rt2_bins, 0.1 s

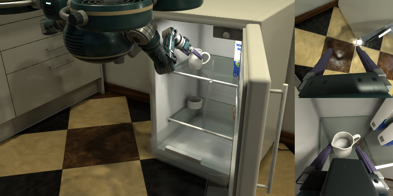R 534 -132 590, 75 -18 -64, -23 -97 0, 80. L 363 339 542, 28 -36 -89, -43 -87 21, 80. Camera -920 -927 1149, 71 55 -44, 59 -80 -4

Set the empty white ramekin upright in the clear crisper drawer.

0 131 127 128 128 128 128 1 128 128 128 128 128 128 0
